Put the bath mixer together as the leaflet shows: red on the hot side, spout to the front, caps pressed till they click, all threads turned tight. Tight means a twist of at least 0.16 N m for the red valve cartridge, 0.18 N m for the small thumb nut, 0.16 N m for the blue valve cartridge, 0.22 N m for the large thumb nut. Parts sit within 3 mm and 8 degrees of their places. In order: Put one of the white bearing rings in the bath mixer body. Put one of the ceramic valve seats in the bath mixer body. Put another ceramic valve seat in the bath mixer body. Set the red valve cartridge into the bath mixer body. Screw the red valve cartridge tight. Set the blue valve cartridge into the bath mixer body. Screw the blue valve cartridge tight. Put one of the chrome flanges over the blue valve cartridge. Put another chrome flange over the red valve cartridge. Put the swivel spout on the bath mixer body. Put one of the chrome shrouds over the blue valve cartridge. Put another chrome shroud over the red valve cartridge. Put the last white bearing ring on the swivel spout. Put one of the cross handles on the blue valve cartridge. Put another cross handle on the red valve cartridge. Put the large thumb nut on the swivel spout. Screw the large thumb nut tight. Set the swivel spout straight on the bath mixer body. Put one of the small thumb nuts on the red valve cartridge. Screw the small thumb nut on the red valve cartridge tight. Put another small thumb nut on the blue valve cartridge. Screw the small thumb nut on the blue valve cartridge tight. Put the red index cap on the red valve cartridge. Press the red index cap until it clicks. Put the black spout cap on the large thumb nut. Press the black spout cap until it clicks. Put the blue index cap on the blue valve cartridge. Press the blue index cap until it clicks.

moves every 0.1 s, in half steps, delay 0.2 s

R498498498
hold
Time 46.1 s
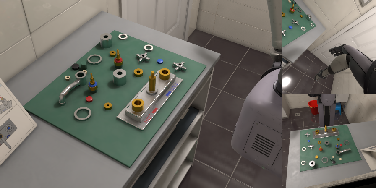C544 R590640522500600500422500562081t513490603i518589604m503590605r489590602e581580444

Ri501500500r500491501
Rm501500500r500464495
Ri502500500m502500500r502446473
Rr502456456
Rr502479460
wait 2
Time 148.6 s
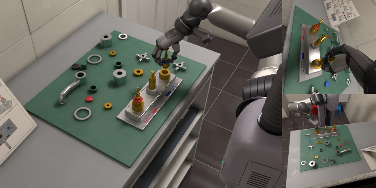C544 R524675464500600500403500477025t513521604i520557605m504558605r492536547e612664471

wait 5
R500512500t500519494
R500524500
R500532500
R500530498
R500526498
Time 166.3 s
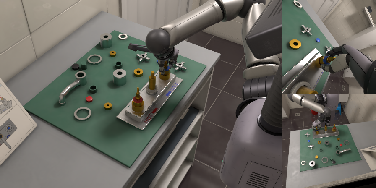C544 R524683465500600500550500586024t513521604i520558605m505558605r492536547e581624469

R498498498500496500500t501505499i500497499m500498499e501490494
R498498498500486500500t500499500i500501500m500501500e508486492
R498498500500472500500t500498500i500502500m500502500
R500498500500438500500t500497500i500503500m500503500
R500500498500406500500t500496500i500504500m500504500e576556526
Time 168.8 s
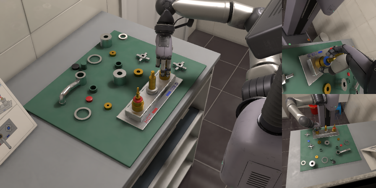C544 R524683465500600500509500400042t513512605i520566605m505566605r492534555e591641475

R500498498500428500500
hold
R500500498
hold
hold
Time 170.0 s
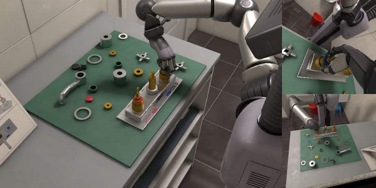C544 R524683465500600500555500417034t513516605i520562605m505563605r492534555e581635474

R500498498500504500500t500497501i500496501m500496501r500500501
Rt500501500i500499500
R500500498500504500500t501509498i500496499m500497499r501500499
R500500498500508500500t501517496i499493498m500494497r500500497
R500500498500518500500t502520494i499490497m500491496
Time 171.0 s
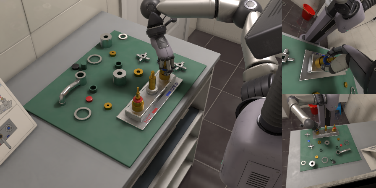C544 R524683465500600501524501403024t512520604i520557605m505557605r492534552e589639475

R500500498500628500500
R500500498500628502500r500501498
R500500498500628502500e571610477
R500498498500628502500
R500498498500628500500t505519495r500501499
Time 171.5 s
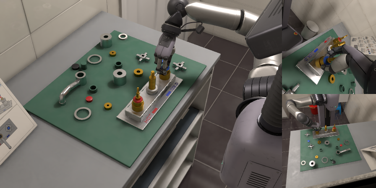C544 R524683465500600500429500430024t511520604i520557605m506558605r492535549e608661473

R500498498500628500500
R500500498500628500500
R500500498500628500500
R500498498502628500500
R500498498502628500500
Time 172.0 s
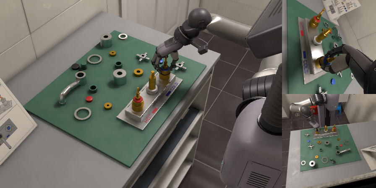C544 R524683465501600499402501518024t512521604i520557605m506558605r492536548e615668470

R501498496502628500500
R499500496502628500500
R498500498502628498500
R498500498502628498500e395380511
R498500498500628498500e393378494
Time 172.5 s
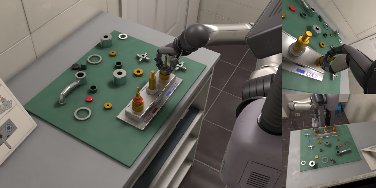C544 R524683465500600499449501586024t512521604i520558605m506558605r492536548e603651475

R498500498502622498500e401376477
R500498498503614497500e412378462
R500498498503590497500t505519494i498489497r500501499e435404461
R500498498500554498500
R500498498500524498500
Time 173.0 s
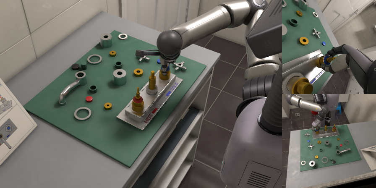C544 R524683465500600500541500591024t513521604i520558605m506558605r492536547e583626471

hold
hold
hold
R498498498500498500500t501510498i499494499m500495499e501492496
R498498498500496500500t499500500i500499500m500499500e503488495
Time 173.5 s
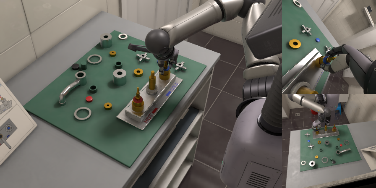C544 R524683465500600500551500586024t514521604i520558605m506557605r492537547e581624469

R498498498500486500500t500498500i500501500m500501500e510484492
R498500498500472500500t500497500i500503500m500503500
R500500498500438500500t500497500i500504500m500504500
R500500498500406500500t500493500i500507500m500507500r500499502e576558528
R500498498500382500500t499494500m500507500r500499504e600608539
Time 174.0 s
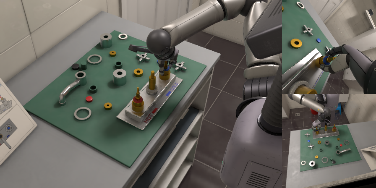C544 R524683464500600500541500591030t514518604i520561605m506560605r492537547e584622468

R498498498500374500500t499496500i500503500m500504500r500499504e602660540
R497498497500372502500r500499505
R500500498502372500500r500499504e590682500
R502498500502372500500r500499504
R504500501502372500500e562620469
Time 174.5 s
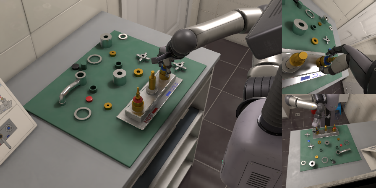C544 R524683464500600498456501590042t513512605i520566605m506567605r492535552e605653474

R502500500502372500500
R500500500502372500500
R498498500502372502500
R498498500500372502500
R498498500500372502500
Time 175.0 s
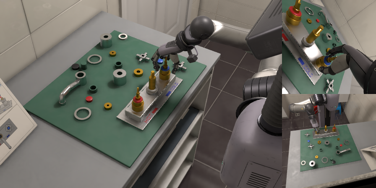C544 R524683464501600500400501506042t513512605i520566605m506567605r492534555e614671470

R498498500500372500500
R498498498500372500500
R498498498500372500500
R500498498500372502500
R500498500500372502500
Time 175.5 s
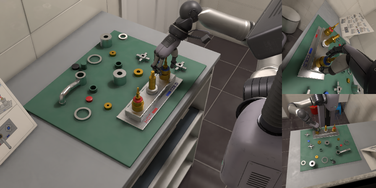C544 R524683465501600500430501428042t513512605i520566605m506567605r492534555e606657474

R498500498500372502500
R498500498500372500500
R498500498500380500500
R498498498500394500500
R498498498500428500500
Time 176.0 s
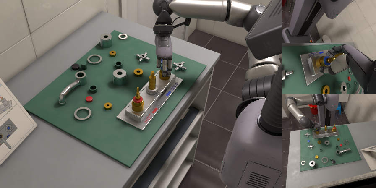C544 R524683465500600500518500402042t513512605i520566605m506567605r492534555e587637475

hold
hold
hold
hold
R500498498500502500500t499504500i500496500m500496500
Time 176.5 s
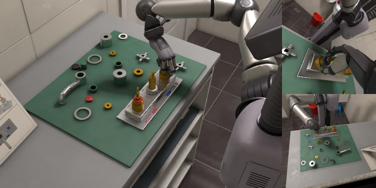C544 R524683465500600500556500417042t513512605i520566605m506567605r492534555e581634473

Rt499512500i500488500m500488500
R500498498500504500500t500512500i500488500m500488500
Rt500506500i500497500m500495500
R500500498500504500500t501510498i499496499m499497498
R500500498t503524492i498490496m499490495r500500498
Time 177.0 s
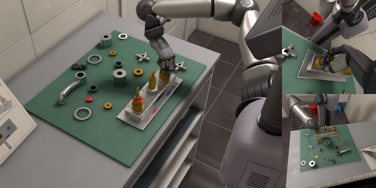C544 R524683465500600500554500416027t512519605i520558606m506558606r492534555e581634473

R500500498500504500500t504535484i498483494m499484492
R501498496500506500500t505534484i498483494r500500498
R501498496500514500500t505535483i497480493m500482492r500500498
R501498496500528500500t505535484m500482493r500500498
R501498496500560500500r500500498
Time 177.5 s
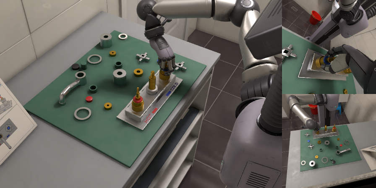C544 R524683465500600500549500413024t512521604i520557605m505558605r492534552e582635474

R501498496500594500500r500500498
R500498498500618500500
R500498498500626500500t506536483r500500498
R500498498500626500500
R499498496500626500500
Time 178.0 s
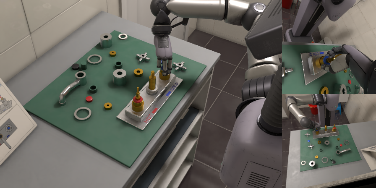C544 R524683465500600500487500401024t511521604i519557605m506557605r492534550e596643475

R500498498500626500500r500501498e576614482
R500498498500628500500
R500498498500628500500i498482494
R500498498500628500500
R500498498500628500500t506535484r500501499
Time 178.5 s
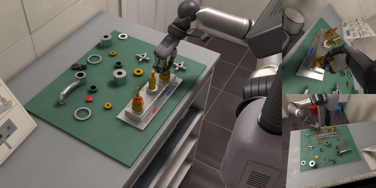C544 R524683465501600500412501453024t511521604i519557605m506557605r492535548e612665472

R500498498502628500500
R500498498502628500500t506534485i498482494m499483493
R500498498502628500500
R500498498500628500500t506533486i497483494
R499498496500628498500t507532486
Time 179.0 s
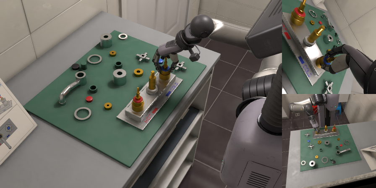C544 R524683465500600499410500544023t511521604i521557605m506558605r492536547e614666470

R499500496502628498500t507532487m498484493
R500500498502628498500t506531487i497484495e398378516
R500500498502628498500
R500498498500626498500t506532486i498483494e397376485
R500500498501620496500t507534485i498482494m500483493e403374468
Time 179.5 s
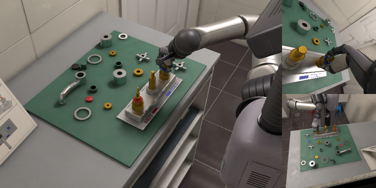C544 R524683465499600499484501599024t511521604i520557605m504557605r492536547e596644475

R502498498503608497500e420384457
R505498497502574498500
hold
Rt514532486i496484494
R505498495498504498500
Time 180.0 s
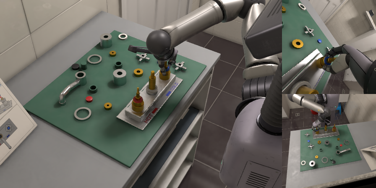C544 R523683465499600500549500587022t505522603i521555605m505559605r492536547e581624469

Rt516531488i496486495
hold
Rt513523492i497489496m500487495
Rt505508499i499496499m500495499
Rt500499500i500501500m500501500
R503498497t500498500i500502500m500502500
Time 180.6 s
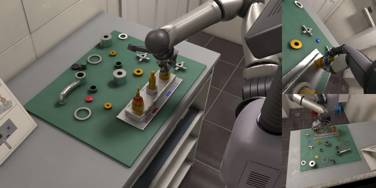C544 R524683465500600500550500587023t506522604i521556605m505558606r492536547e581624469

Rt500497500i500502500m500503500
Rt500496500i500503500m500504500
Rt503491500i499509500m500508500r500499504
Rt505493501i499509500m500505500
Ri499505500r500500505
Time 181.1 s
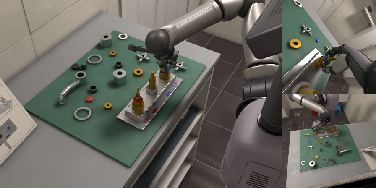C544 R524683464500600500550500587034t506516604i521562605m505564606r492536547e581624469

Rt504499500r500499505
R500494498e501492496
R498476498r500499503e505478489
R496452501e509464479
R478430507500494500500
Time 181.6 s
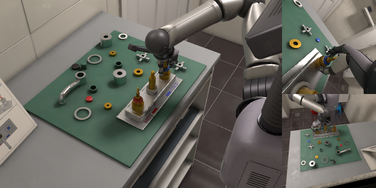C544 R524681465500600500550500586042t512512604i520567605m505567606r492534555e581623469

R459422519500488500500
R429448533500482500500
R408486545502476500500
R394518550502472500500e428504490
R390532551502472500500e424514493
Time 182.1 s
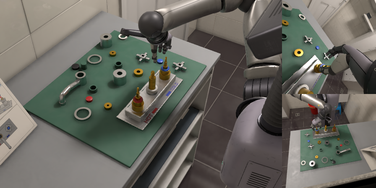C544 R512671471500600500540500592042t512512604i520567605m505567606r492534555e577616464

R392536551500472500500e422522492
R392538551502472502500e422526490
R392538551502470502500
R392538551502470502500
R390538551502470502500
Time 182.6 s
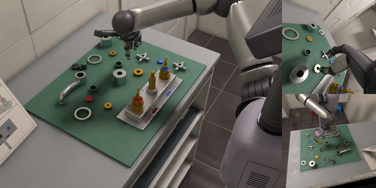C544 R490678481501600500523500597042t512512604i520567605m505567606r492534555e560620461

R392540551502470502500
R394540550502472502500
R403540546502474502500
R424540536502480502500
R450538523502486502500
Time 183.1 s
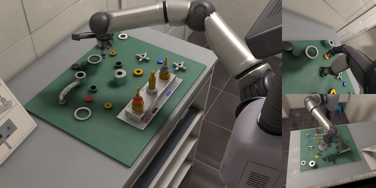C544 R468686493501600500502500600042t512512604i520567605m505567606r492534555e541630455

R475526513
hold
hold
hold
hold
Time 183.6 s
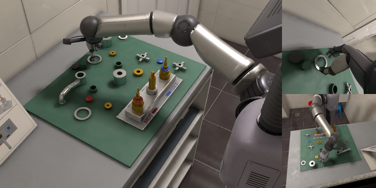C544 R461692496500600500496500600042t512512604i520567605m505567606r492534555e535637453

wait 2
R501512496t500496500i500504500m501504499e501512506
R501526496t500487500i500512500m501513499
R502534498t500487501i500513500m500513500
R502526498500500500500t500490500
R502516498m500504500
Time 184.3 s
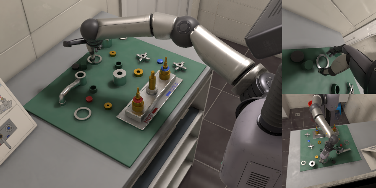C544 R461695496500600500496500600062t512502605i520577606m506577605r492534555e535639454

hold
R500500498
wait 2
Rt500509500i500492500m500492500
Rt500513500i500488500m500488500
Rt500512500i500489500m500488500
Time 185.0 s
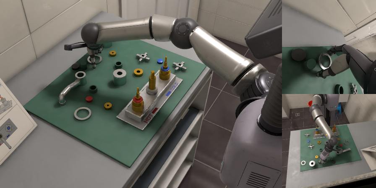C544 R461698496500600500496500600067t512500604i520579606m505580605r492534555e535640454

Rt500501500i499500500m500499500
Rt501505500i499498500m500498500
Rt501511499i499495499m500496499r500500498
Rt501515498i500493499m500493499
Rt501513499i500494500r500500498
R500496498t501515498i500492500m500492499r500500498
R500490498r500500498
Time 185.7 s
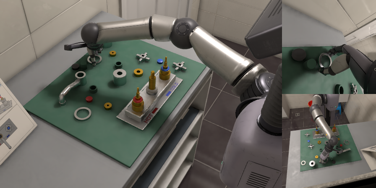C544 R461698496500600500496500600048t512510604i520570605m505571605r492534553e535640454

R500482498i499491499m500492499r500500498
R500474498r500500498
R500468498
R500464498r500500498
R500470498
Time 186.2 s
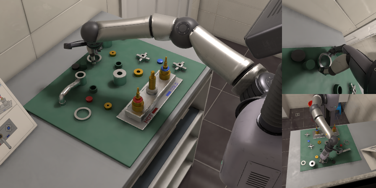C544 R461695496500600500496500600047t513510604i520570605m505570605r492534550e535638453

R502480498i499493500r500501498
R502490498
hold
hold
Ri500492499r500501499
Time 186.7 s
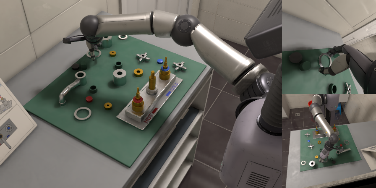C544 R461691496500600500496500600047t513510604i520570605m505570605r492535548e536637453

R510490492
R526478483
R551464473
R577452460e583438540
R595448452e599438541
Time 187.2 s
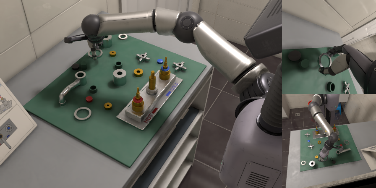C544 R466687493500600500496500600047t513510604i520570605m505570605r492536547e540632455

R603446445e605444536
R605444444e604452530
R605444444e601462523
R607444446498502498500e600472521
R607444446e599482516
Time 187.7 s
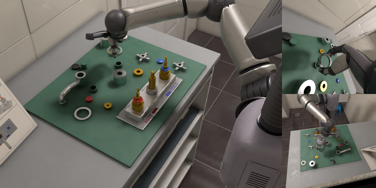C544 R486677483499600500495500600047t512510604i520570605m505570605r492536547e562620463

R605444446e595490514
R605444444e594498511
R607446444500502498500e590506510
R607448444e588514510
R597474450
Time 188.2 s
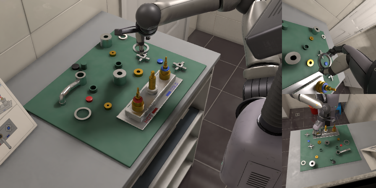C544 R511664471499600500496500600047t512510604i520570605m505570605r492536547e583618466

R577516460
R549550472
R524562485
R508548494
hold
